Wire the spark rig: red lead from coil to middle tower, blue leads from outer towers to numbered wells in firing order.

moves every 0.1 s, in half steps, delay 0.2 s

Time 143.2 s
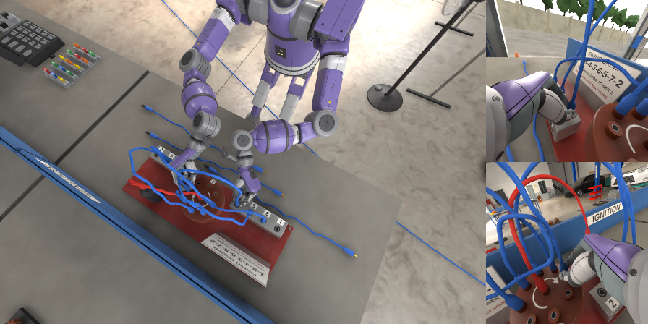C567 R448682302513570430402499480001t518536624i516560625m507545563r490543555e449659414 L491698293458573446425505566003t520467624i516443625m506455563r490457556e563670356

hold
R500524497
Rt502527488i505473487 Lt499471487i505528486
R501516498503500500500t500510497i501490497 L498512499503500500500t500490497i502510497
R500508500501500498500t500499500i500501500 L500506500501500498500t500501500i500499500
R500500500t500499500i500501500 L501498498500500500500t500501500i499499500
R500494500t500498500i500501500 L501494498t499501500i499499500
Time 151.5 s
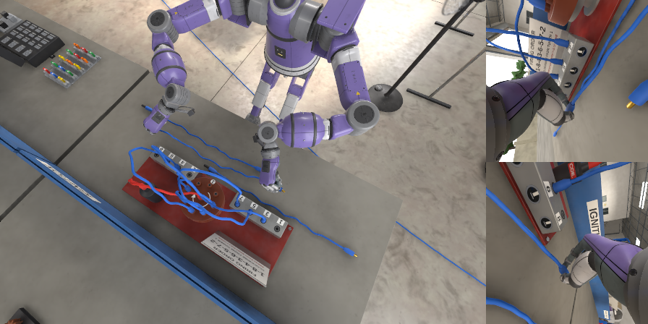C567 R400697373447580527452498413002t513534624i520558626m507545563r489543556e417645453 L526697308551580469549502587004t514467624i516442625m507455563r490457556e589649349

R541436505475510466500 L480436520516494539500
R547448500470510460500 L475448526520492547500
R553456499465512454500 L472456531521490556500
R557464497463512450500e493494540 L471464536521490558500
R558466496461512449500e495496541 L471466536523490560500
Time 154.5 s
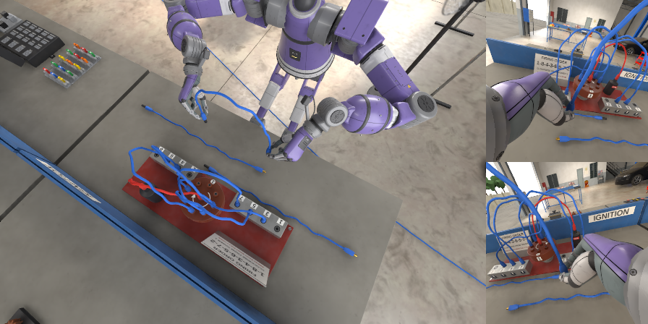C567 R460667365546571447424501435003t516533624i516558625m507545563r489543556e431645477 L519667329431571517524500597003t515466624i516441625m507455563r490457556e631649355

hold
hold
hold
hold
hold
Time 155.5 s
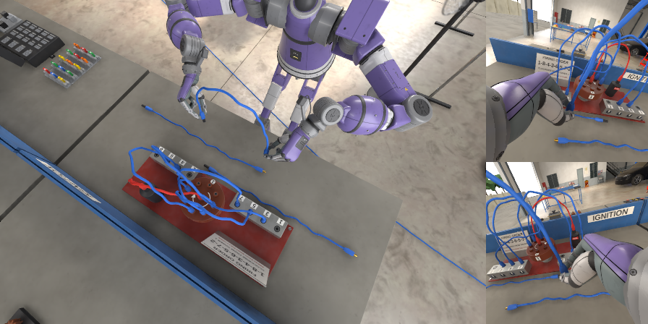C567 R453667368546571447424501435003t514534624i516558625m507545563r489543556e431643483 L511668328430571509513500599003t515466624i516441625m507455563r490457556e621654351

R432500541497500500500 L392512494499458502500e342532482
R440500537 L398512483499460502500e350520493
R458502526 L413514463499466502500e378510504
R476500515t504523491 L425514444500472500500e402500507
R492500504 L438514436500480500500e424492508
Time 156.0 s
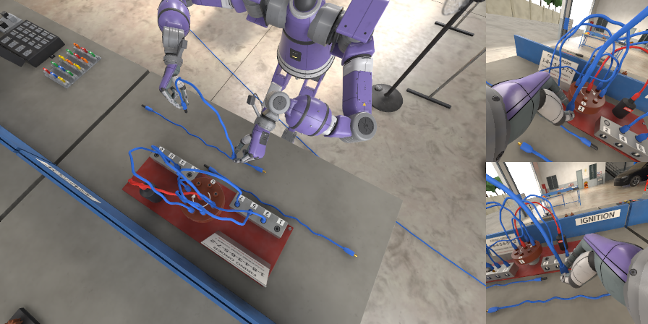C567 R437667379546570446424500435003t514534624i516558625m507545563r489543556e434638496 L484672324430570485479499598003t515466624i516441625m507455563r490457556e584662348

L438512439500486500500e428490509
L436506455499492502500e434486511
L432506467
L430502473
L435504477
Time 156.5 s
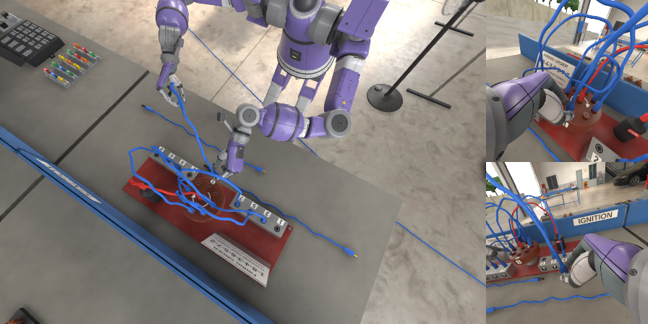C567 R436667379546570446424500435003t514534624i516558625m507545563r489543556e434637497 L468674311432570478468498595003t515466624i516441625m507455563r490457556e566659350

L452506484
L473510490
L489508494
hold
hold
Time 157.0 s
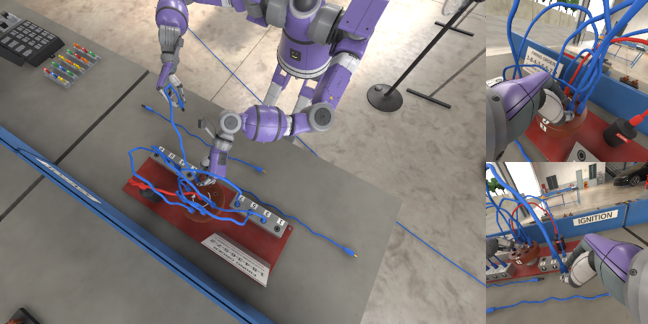C567 R436667379546570446424500435003t514534624i516558625m507545563r489543556e434637497 L457676307432570478468499595003t515466624i516441625m507455563r490457556e555657354

hold
hold
L499508502t505475490i504523490
L499514502501500498500
L499518502
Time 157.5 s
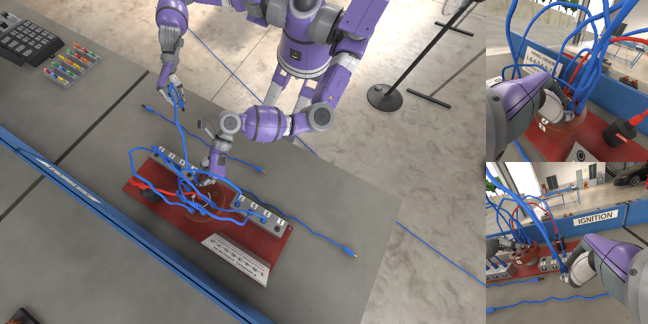C567 R436667379546570446424500435003t514534624i516558625m507545563r489543556e434637497 L457677307432569478468499595003t515466624i516441625m507455563r490457556e555657354

L500516500
L499512502
L499508502
hold
hold
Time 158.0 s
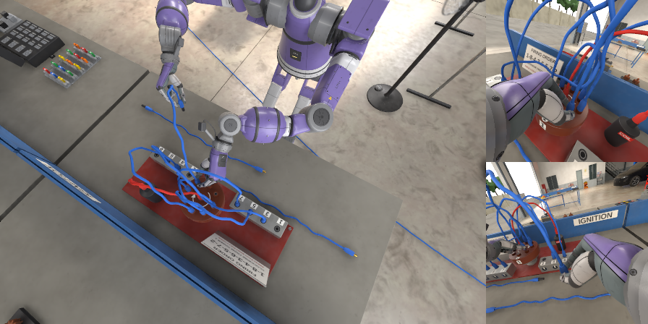C567 R436667379546570446424500435003t514534624i516558625m507545563r489543556e434637497 L457679307432570478468499595003t516466624i516441625m507455563r490457556e555659355

hold
L499514502t504472488i506528487
L499524502t504465483i507534481
L499532502t505464482i508535480
L499532502
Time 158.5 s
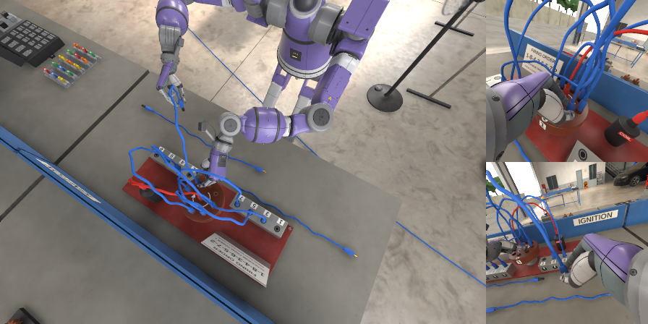C567 R436667379546570446424500435003t514534624i516558625m507545563r489543556e434637497 L457680307432570478468499595003t517466624i516441625m507455563r490457556e555659355

L497532500t504465482
R498500499 L497528500
R498500499t504523491 Le500500500
hold
hold
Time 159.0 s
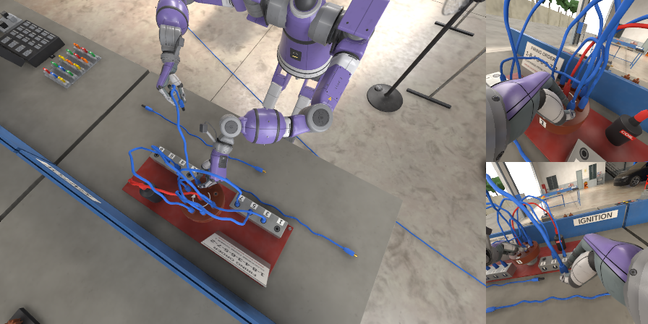C567 R436667380546570446424500435003t515534624i516558625m507545563r489543556e434637497 L457682307431569477468500595003t518466624i516442625m507455563r490457556e556660355

hold
L497516500t501474489i505526488
L499508502501500498500t500492498i501508498
L499502502t500501500i500499500
L499496502500500500500i500499500
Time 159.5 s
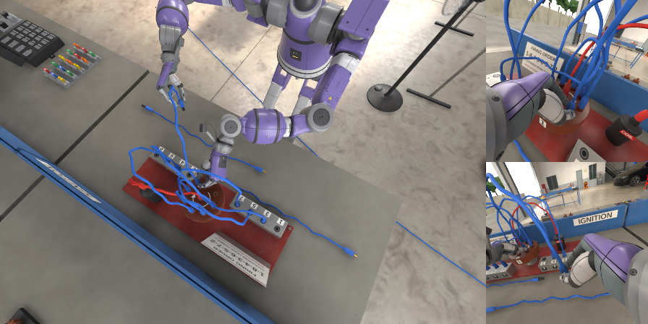C567 R436667379546570446424500435003t515533624i516558625m507545563r489543556e434637497 L457682307431569477468500595003t518466624i516441625m507455563r490457556e556659355

Lt500502500i500499500
L503494502t500502500i500499500
L520492507t500505500i500496499m500500502r500501502
L542488514t499504500i500496499m500502504r500501505
L569484524t498503500m500501508r500501505
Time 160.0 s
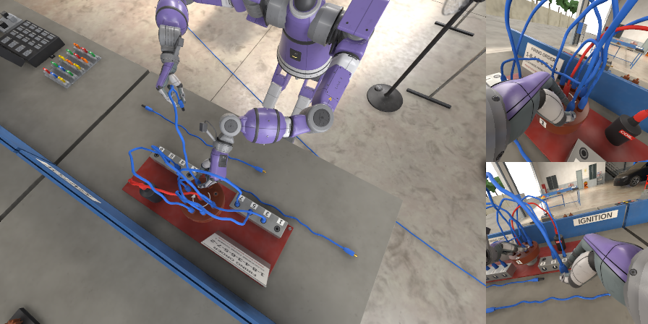C567 R436667379546570446424500435003t515533624i516558625m507545563r489543556e434637497 L459681308432569477468500595009t518470624i516437625m507455563r490457556e557660354

L590482537i499498500m500501504r500501505e588516476
L594482558r500501505e590514480
R501502498502502501500 L585484576t499500500m499500502r500501504e576514489
R508508489502512501500 L569486571m499499503r500501503e558512496
R519518474502524501500 L557490555m499499503e545508496
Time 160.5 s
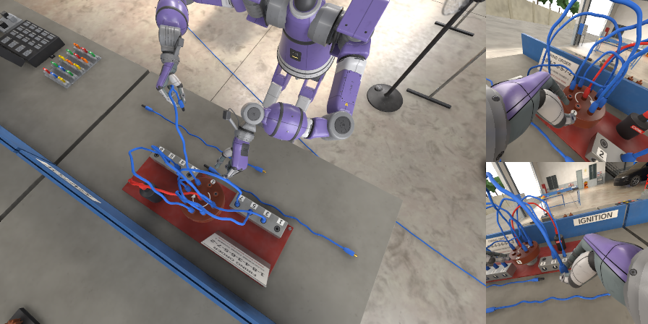C567 R436667379546571446424500435003t515533624i516558625m507545563r489543556e434637497 L479676320431569477468500595013t516473624i515434625m507456569r490459564e576664349

R532528454502542501500 L546496522501502498500m500500502
R540534440502558501500 L539500494m500500502
R544534431499566502500 L537500478501504498500m500500502
R545534429498568503500e508578342 L537500478m500500502
R544534431498568503500e530572330 L537500478500502500500
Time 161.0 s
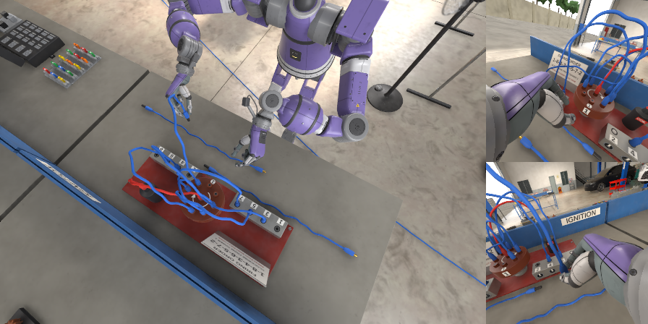C567 R443674367522572434405500468003t515533624i516558625m507545563r489543556e431649478 L491675324431569478470500595013t515473624i515433625m506456573r490460566e587664348

R545536429499566502500e552566324 L536502479500502500500
R544538431502564501500e571556331 L539502474500504500500
R536534435503556502500e576538357 L544502471501504498500
R524528441500544503500e569522391 L559498464501504498500
R507526448502530501500 L572502457501506498500
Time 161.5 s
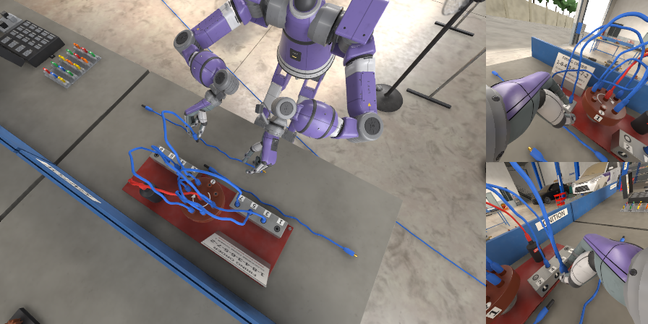C567 R451682350483571432403499522003t515533624i516558625m507545563r489543556e444664438 L501675318431570480472500596013t515473624i515433625m506456574r490460566e599663348

R489518452502516501500 L573500455498506499500
R480514450 L564500461498506499500e572476514
R476510442 L545500473
R473506435 L524500485
R473504430e527482460 L506502495
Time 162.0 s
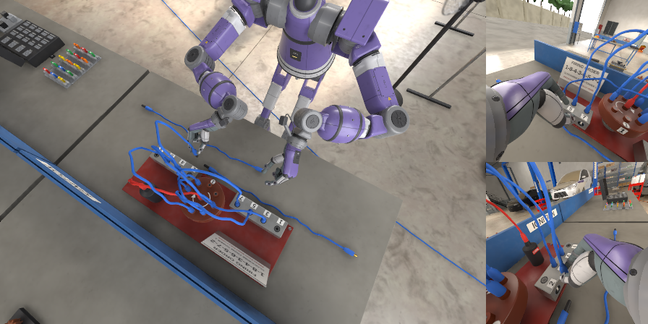C567 R449687336473571435407498536003t515533624i516558625m507545563r489543556e453665424 L517675308431570483476501597013t515472624i515433625m506456574r490460566e617658351

R473506430e528478459 L502500497
R481508448
R490510470 L500500500
R494508488
R498504496
